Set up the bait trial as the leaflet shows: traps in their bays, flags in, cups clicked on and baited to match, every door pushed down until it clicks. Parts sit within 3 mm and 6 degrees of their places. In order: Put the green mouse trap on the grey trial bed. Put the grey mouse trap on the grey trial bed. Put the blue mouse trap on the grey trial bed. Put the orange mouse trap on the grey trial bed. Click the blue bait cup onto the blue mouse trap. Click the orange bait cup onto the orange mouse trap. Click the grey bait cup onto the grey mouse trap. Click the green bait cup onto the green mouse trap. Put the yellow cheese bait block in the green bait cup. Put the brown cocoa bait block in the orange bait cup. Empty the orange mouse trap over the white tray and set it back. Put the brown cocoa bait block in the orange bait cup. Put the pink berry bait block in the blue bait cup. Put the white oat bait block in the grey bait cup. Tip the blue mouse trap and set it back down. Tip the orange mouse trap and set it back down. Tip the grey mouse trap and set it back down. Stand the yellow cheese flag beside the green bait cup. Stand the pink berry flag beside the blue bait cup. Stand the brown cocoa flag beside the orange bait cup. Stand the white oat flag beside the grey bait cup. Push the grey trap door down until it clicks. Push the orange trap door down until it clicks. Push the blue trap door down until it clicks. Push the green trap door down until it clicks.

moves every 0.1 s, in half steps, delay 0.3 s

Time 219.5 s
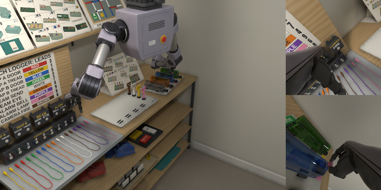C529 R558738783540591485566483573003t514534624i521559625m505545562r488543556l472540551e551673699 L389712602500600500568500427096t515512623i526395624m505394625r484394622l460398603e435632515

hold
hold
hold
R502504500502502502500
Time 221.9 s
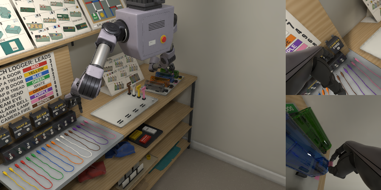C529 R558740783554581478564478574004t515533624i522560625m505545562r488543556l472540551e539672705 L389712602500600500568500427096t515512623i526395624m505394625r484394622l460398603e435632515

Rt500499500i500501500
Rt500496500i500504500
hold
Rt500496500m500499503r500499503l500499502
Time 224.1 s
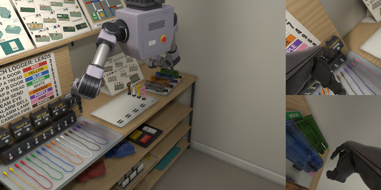C529 R554731780555581478553487584022t515521624i523572625m505544574r489540566l473537560e547674699 L389712602500600500568500427096t515512623i526395624m505394625r484394622l460398603e435632515

R454506454469438514500
R454504453471434515500
R456504451474434517500
R460504452476434518500
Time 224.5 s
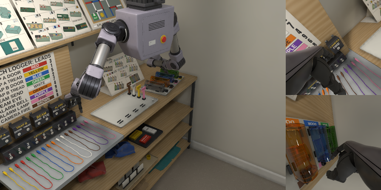C529 R545731771557580481514514598022t515521624i523572625m505544574r489540566l473537560e555675689 L389712602500600500568500427096t515512623i526395624m505394625r484394622l460398603e435632515

R461504450480432519500
R463504446482432519500
R466504443486430520500
R468504443488430520500
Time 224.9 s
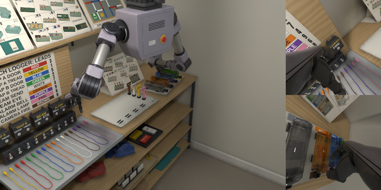C529 R536732762554584493466530589022t515521624i523572625m505544574r489540566l473537560e564674680 L389712602500600500568500427096t515512623i526395624m505394625r484394622l460398603e435632515

R470504443492432523500
R471504441494434523500
R475506438497434524500
R478506437499434526500
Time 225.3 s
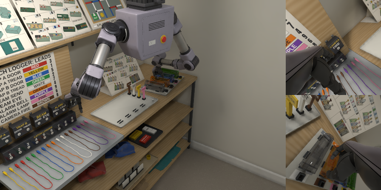C529 R528733750542590510424530558022t515521624i523572625m505544574r489540566l473537560e576670673 L389712602500600500568500427096t515512623i526395624m505394625r484394622l460398603e435632515

R480506435501436527500
R482504435503440525500
R483506431505440525500
R485506432505444527500
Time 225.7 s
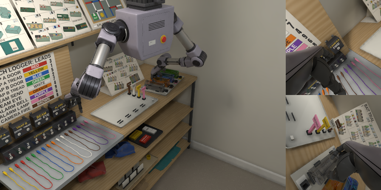C529 R521734737516596525401514510022t515521624i523572625m505544574r489540566l473537560e591659669 L389712602500600500568500427096t515512623i526395624m505394625r484394622l460398603e435632515

R487508432507446528500
R487508430509450526500
R487508430511452527500
R487510428511454527500
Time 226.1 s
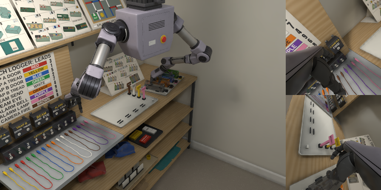C529 R517735724490595530403498475022t515521624i523572625m505544574r489540566l473537560e597654669 L389712602500600500568500427096t515512623i526395624m505394625r484394622l460398603e435632515

R490526437512460523500
R492556446510468520500
R491568462507478516500
R496560481
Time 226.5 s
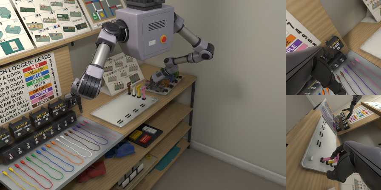C529 R513736710464588531419486444022t515521624i523572625m505544574r489540566l473537560e600649669 L389712602500600500568500427096t515512623i526395624m505394625r484394622l460398603e435632515

R499542494500496502500
R502520500
hold
R502500500498500498500
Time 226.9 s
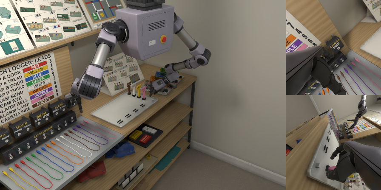C529 R511748703452582530428483433022t515521624i523572625m505544574r489540566l473537560e594657664 L389712602500600500568500427096t515512623i526395624m505394625r484394622l460398603e435632515

hold
hold
R500502500
hold
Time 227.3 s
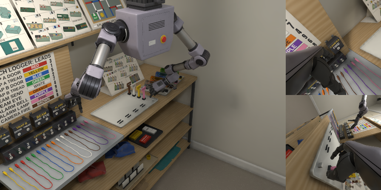C529 R511749703452583529428483433022t515521624i523572625m505544574r489540566l473537560e592658664 L389712602500600500568500427096t515512623i526395624m505394625r484394622l460398603e435632515

hold
hold
R502514498500502500500t500503500i500497500
R503528496500504500500t500507500i499494500
R503534496t500510500i499491500
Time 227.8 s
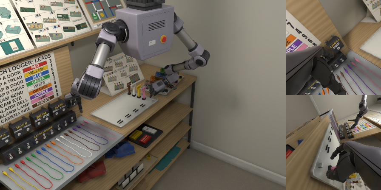C529 R511749703452583529428483433022t515521624i523572625m505544574r489540566l473537560e592658664 L389712602500600500568500427096t515512623i526395624m505394625r484394622l460398603e435632515

R500532498t500511500i499490500
R500528500t500509500i499490500
R500520500t500502499i500496499
R500512500t501506498i500493497m500500497r500500498l500500498
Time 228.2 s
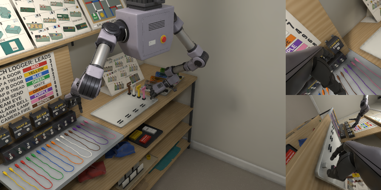C529 R512754702453583530427483434014t515526624i522567625m505544574r489540566l473537560e589660663 L389712602500600500568500427096t515512623i526395624m505394625r484394622l460398603e435632515

Rt501509497i499490496r500500497
Ri499491497m500500497l500500497
Rm500500497r500500497
Rt502509498m500500497r500500497l500500498
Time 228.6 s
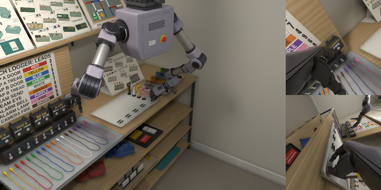C529 R512758702453583530427483434003t515533623i522559625m505544573r489540565l473538559e586663663 L389712602500600500568500427096t515512623i526395624m505394625r484394622l460398603e435632515

Ri499491497m500500497l500500498
R502498500m500500497r500500497l500500498
R502478500
R502454502498502500500m500500497r500501497l500501498
